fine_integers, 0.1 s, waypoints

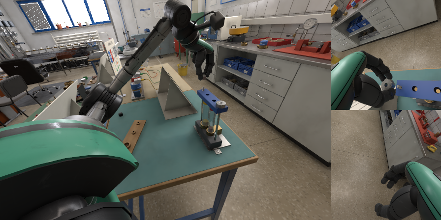R 521 -301 339, -1 0 -100, 86 50 -1, 41, tips 15 19 124, 24 75 125, 6 74 125, -10 40 66, -21 39 59. L 524 334 272, 3 0 -100, -100 -2 -3, 18, tips 16 -30 124, 23 -61 124, 6 -65 126, -10 -43 56, -22 -42 51. Base. Head 49 29. Camera 128 69 448, 49 66 -57, 75 -66 -12
52083,-30143,33874,-15641,-27153,100,4071,1454,1898,12428,2413,7499,12506,573,7438,12534,-954,4012,6556,-2111,3900,5936,52438,33369,27191,-22297,21832,-436,1812,1553,-3005,12405,2338,-6082,12406,603,-6550,12575,-1013,-4345,5577,-2198,-4203,5093,0,0,0,8562,5076

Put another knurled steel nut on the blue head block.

52085,-30118,33861,-15641,-27153,98,4089,1461,1906,12429,2410,7565,12555,572,7444,12531,-958,4016,6471,-2070,3821,5882,52910,33113,25654,-22298,21833,-437,381,1453,-4205,12005,2298,-5841,12325,577,-5585,12216,-1026,-4373,5557,-2146,-4132,5121,0,-18,-2,8427,5076
